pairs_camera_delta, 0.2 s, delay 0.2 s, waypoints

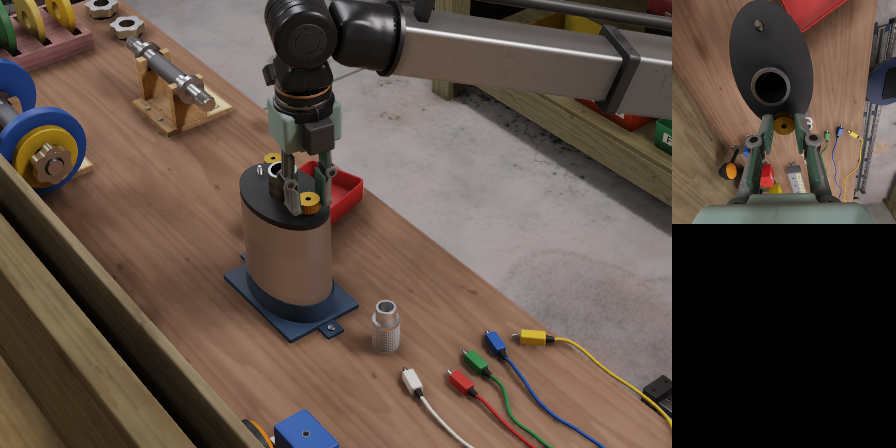R -34 -34 1341, 2 78 63, 90 -29 33, 27. Camera 1011, -2 -78 -63

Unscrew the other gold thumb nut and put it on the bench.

position x=+0 y=+1 z=+0 rotation rx=-0.8 ry=-30.7 rz=-24.8 grip=-4
